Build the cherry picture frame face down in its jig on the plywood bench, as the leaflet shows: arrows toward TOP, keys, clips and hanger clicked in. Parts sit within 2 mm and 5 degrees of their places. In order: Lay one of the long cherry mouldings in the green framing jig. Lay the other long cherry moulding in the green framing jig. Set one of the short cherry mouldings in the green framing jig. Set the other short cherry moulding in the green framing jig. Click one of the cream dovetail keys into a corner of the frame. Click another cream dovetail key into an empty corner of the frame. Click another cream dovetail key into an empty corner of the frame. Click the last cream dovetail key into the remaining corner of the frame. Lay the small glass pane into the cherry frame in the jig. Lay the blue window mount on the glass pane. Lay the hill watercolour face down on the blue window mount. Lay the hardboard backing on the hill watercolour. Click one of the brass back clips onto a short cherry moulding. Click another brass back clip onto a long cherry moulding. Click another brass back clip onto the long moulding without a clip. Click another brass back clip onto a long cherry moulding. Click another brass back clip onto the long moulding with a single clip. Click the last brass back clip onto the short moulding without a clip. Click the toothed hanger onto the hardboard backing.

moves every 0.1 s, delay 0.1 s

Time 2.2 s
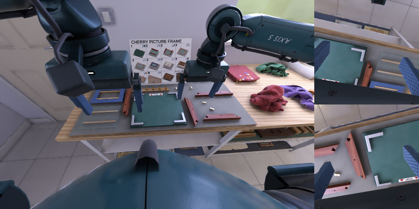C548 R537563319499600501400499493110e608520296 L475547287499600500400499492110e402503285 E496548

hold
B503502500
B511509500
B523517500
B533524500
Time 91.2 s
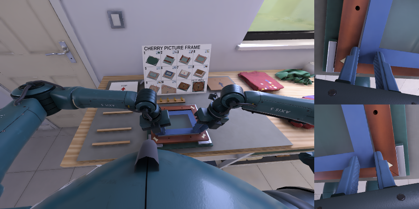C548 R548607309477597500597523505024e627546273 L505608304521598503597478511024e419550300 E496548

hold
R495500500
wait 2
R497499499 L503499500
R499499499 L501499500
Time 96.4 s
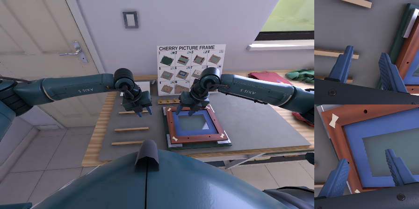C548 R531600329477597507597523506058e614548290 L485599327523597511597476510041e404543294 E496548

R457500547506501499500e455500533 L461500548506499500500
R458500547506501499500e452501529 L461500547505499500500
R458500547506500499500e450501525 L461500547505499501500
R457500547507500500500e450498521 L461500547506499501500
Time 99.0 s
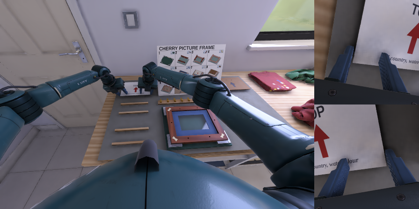C548 R481614381480594528598519507058e543552311 L444615378521593531597476508041e405551293 E496548

R496499500 L504499501
R495498499500500500500 L505498501
R495495499 L505495500
R495490499 L504491500
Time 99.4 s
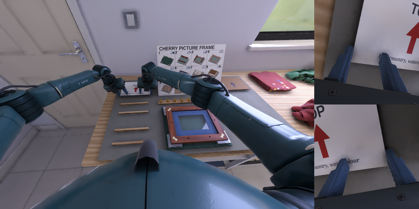C548 R481614381481594528598518507059e541552310 L444615378520593531597477508042e405551293 E496548

R495486499 L504486500
R496487498 L505487500
R496492498 L505492500
R496497499
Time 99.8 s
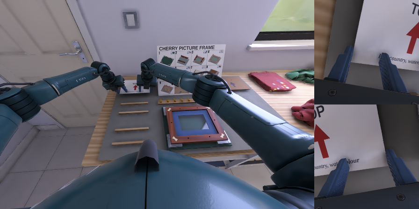C548 R481609381481594528598518507059e542550311 L444610378519593531597477508042e404549293 E496548

hold
hold
hold
R496490490 L505490492
R498482480 L507482482
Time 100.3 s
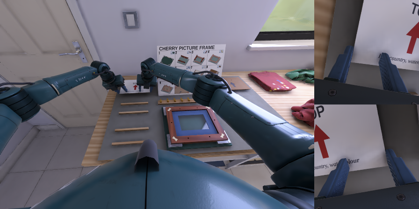C548 R481609381481594528598518507059e542550311 L444610378519593531597477508042e404549293 E496548

R501481469 L510481470e476487485
R505487460 L513487461
R507493454 L516493455
R509497451 L518497453
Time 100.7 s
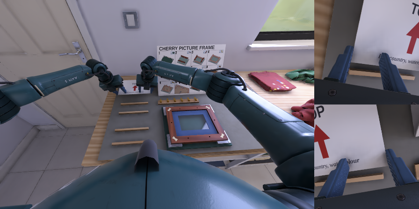C548 R483603370481594528598517507059e556548313 L446604366519593531597477508042e395544287 E496548

R511499450 L519499452
R513500451 L522500453
R517499455 L526500455499501498500
R523499457 L532500457
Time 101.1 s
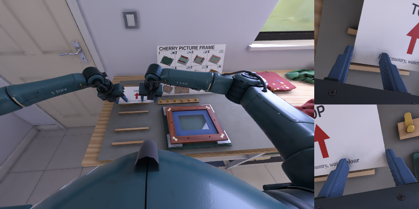C548 R489602350482594529598517507059e572549312 L453603347519593532597477509042e388544280 E496548

R529499461 L538499462
R534499465498499501500 L542499467499501499500e513501514
R537499472 L546499472498501499500
R539499476498499502500 L549498477
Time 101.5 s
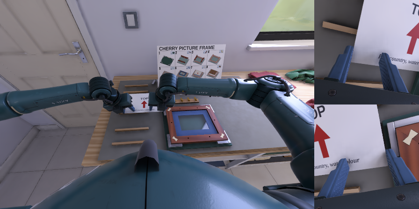C548 R505602333482594528598517507059e592550306 L468603330519593531597478509042e392545284 E496548

R542499478498500502500 L551499479498501498500
R542499479 L551498480
R542499480498499501500 L551498480e538504524
R543498480 L552498481499501498500
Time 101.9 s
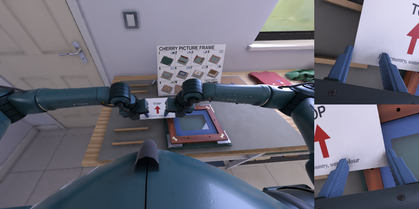C548 R524602325482595527598517506059e610548294 L488603321519594529597478509042e406547294 E496548

R542498480e539488460 L552498481
R542499481499499501500 L551498481499501497500
R541499481498499501500 L551498481499501497500
R541498481 L550498482499500498500
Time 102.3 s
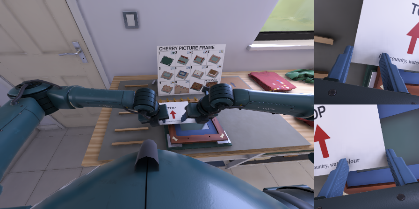C548 R542602318483595525598516506059e623544280 L505603315519594527597478509042e420549301 E496548

R539498481499499502500 L548498482499500498500
R536499482499499502500 L545498483
R526502486497499502500 L535501488497501497500
R515504491495499501500 L525503492495501497500
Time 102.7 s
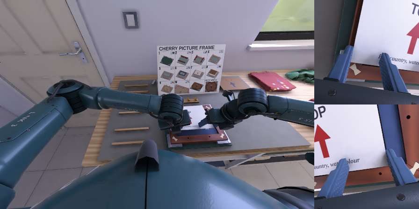C548 R560601311483596524598516506059e633539259 L523603308519595526597478510042e439551304 E496548

R505504496496499501500 L514502496
hold
hold
hold
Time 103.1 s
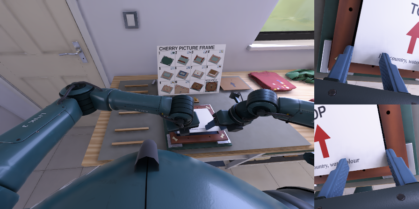C548 R566603309483597519599516505059e635537254 L529604306519596522597478510042e444553304 E496548

R495502498501499502500 L505501499501500499500
R495504497502499503500 L505503499502500499500
R496504497 L505503499502500499500
R495503498 L505502499
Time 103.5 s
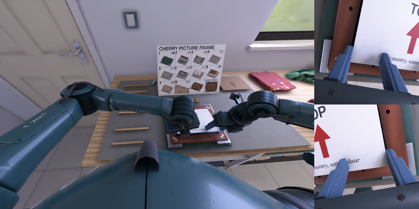C548 R566604309483596520598517505059e635537253 L529605306518596523597479511042e445553304 E496548

R495504499 L504502500
R495504499 L504503500
R495504499 L504503500
R495503499 L504503501
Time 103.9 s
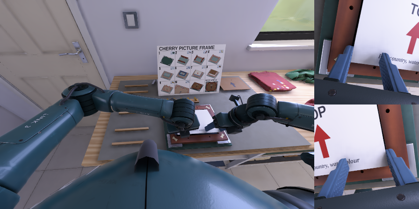C548 R566605309482596521598517505059e635538253 L529606305518595524597479511042e446553304 E496548

R495502500 L504502502
R495502501 L504501502
hold
L504499501
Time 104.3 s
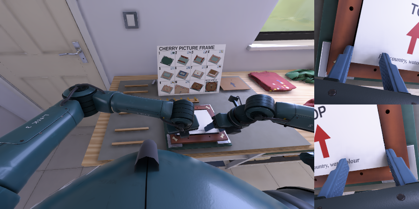C548 R566607310482596521598517505059e635538254 L529607306518595524597479511042e445554304 E496548

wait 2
R494499499500499502500
R494499500 L503499501501500498500
Le500497501
R495500499
hold
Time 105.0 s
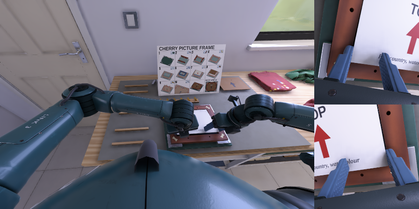C548 R566606310482596521598517506059e635538254 L529607306518595524597479511042e445553304 E496548

R495500499500499502500
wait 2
R497499499 L502499500
R498499499 L501499500
R499499499 L500499500
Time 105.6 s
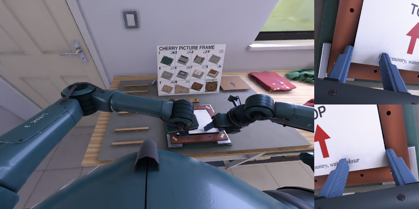C548 R566606310482596521598517506059e635538254 L529607306518595524597479511042e445553304 E496548

R500500500 L500499500
R501500500 L500499500
L499499500
R502500500 L498500500
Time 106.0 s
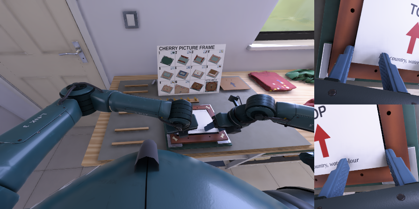C548 R566606310481596521598518506058e635538253 L528607306519595524597477510041e444553304 E496548

R502499500 L498500500
R502498500 L498498500
R502496500 L498496500
R502492500 L498492500
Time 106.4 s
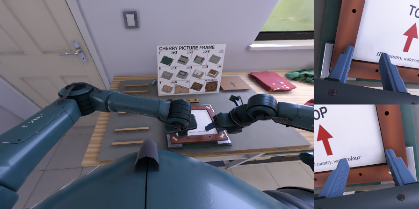C548 R567606310480596521598519507058e635537252 L528607306520595525597477510041e443553304 E496548

R501488500 L499489499
R500489500 L499489500
R500493500 L500492500
R500496501 L500496500
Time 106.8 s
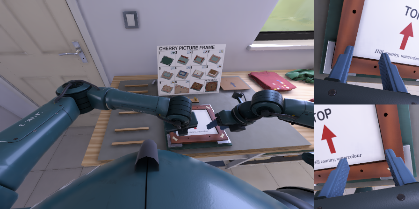C548 R567602310480596521598519507058e635536251 L527603306520595525597477510041e443551304 E496548

L500499500
R500500500
hold
hold
hold
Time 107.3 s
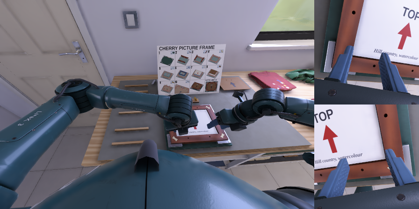C548 R567601310480596521598519507058e635536251 L527601306520595525597477510041e443550304 E496548

R500489500
R500478500
R500471500
R500469501
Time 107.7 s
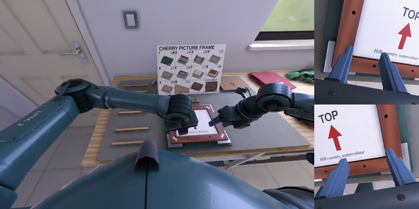C548 R567595310480596521598519507058e636536250 L527602306520595525597477510041e443550304 E496548

R500472501
R500479500
R500489500
R500496500
